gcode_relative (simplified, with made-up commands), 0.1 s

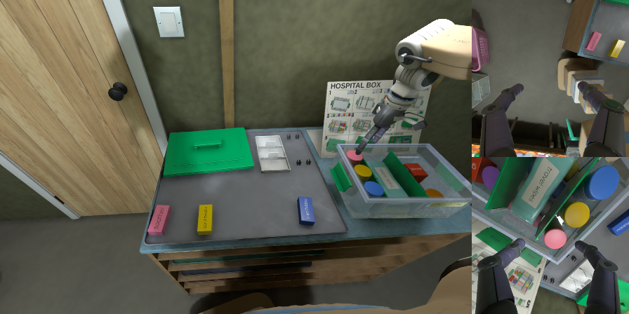R 411 -582 167, 0 3 -100, -29 96 3, 84, tips 0 -51 146, 0 50 147. L 368 349 384, 0 0 -100, 0 -100 0, 91, tips 0 54 146, 0 -53 147. Base. Head -18 46. Camera 97 -26 599, 66 -21 -72, -31 -95 0

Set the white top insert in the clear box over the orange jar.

T1 G91 G1 X-0.3 Y-0.2 Z-0.1 A0.0 B0.0 C0.0 S83.8
T2 G91 G1 X-0.3 Y-0.3 Z0.1 A0.0 B0.0 C0.0 S91.7
M100 (base) -6.4 -7.2 2.8
